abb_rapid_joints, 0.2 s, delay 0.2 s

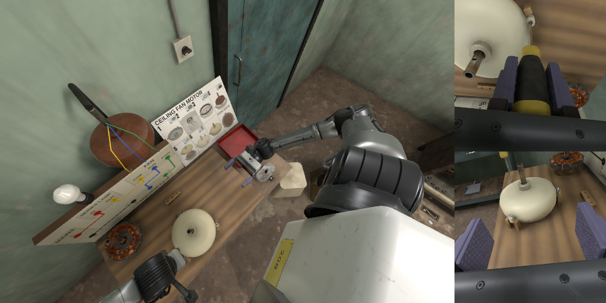R joints -17 62 -33 106 -20 46 -133, 277 -253 1000, 26 96 -9, 96 -26 0, 94. L joints 82 29 -127 131 -125 66 -85, 291 117 1016, 0 0 -100, 29 96 1, 29. Torso joints 546. Base. Camera 193 -52 1674, 23 -37 -90, -85 -53 0
T_ROB_R: MoveAbsJ [-17.0,61.6,-32.7,106.2,-19.6,45.8,-132.9], vmax, fine, tool0;
T_ROB_R: g_MoveTo 93.7;
T_ROB_L: MoveAbsJ [82.0,29.0,-126.8,130.9,-124.6,66.1,-85.0], vmax, fine, tool0;
T_ROB_L: g_MoveTo 28.9;
Set_torso [546.4];
Set_base [0.0,0.0,0.0];

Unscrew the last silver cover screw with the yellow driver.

T_ROB_R: MoveAbsJ [-17.0,61.7,-32.6,106.3,-19.5,45.7,-132.9], vmax, fine, tool0;
T_ROB_L: MoveAbsJ [71.8,34.6,-115.7,130.7,-126.1,74.3,-42.3], vmax, fine, tool0;
T_ROB_L: g_MoveTo 0.0;
